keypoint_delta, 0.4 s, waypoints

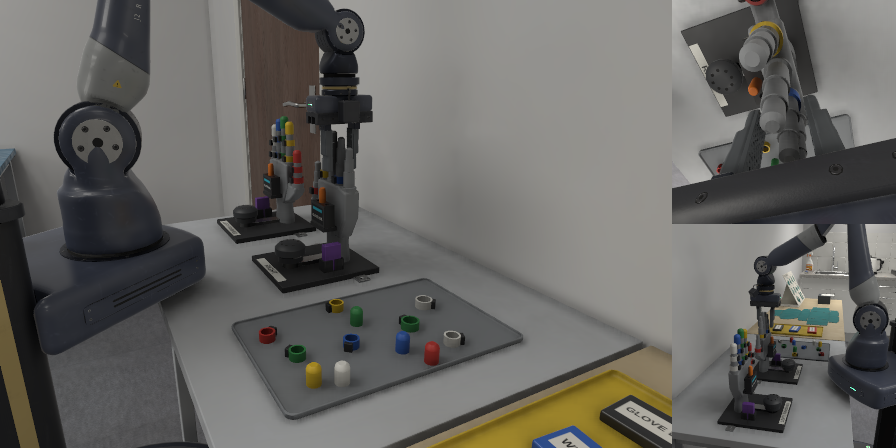R 7 161 874, 0 100 -1, 89 0 46, 38. Base. Camera 362, 0 30 95, 100 0 0

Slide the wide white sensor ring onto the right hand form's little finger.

R520440470500500500500500500 B500500500
